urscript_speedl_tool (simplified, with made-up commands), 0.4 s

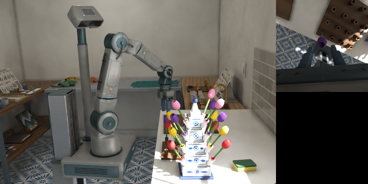R 139 481 1580, 0 100 0, 41 0 -91, 44. Base. Camera 1608, -1 23 97, 100 4 0

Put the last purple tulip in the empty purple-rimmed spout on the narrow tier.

speedl(in_tool([0.003, 0.000, 0.045, 0.00, 0.00, 0.00]), a=5)
rq_move(153)
set_base([0.000, 0.000, 0.000])
